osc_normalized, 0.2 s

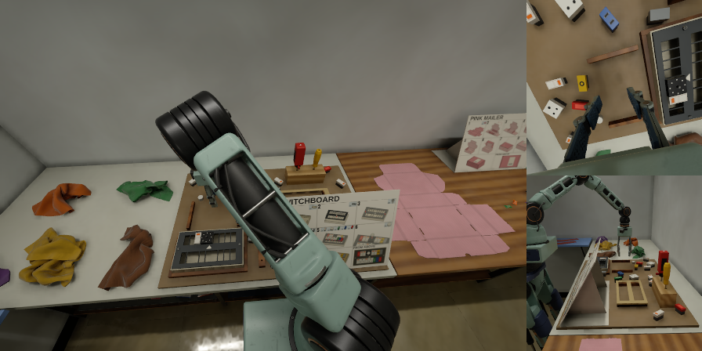R 519 293 120, -1 -4 -100, -100 0 1, 58. Base. Camera 0 129 780, 69 -5 -73, -8 -100 0

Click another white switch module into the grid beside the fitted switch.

[0.312, -0.127, 0.017, 0.020, -0.008, 0.001, 0.15, 0.000, 0.000, 0.000]
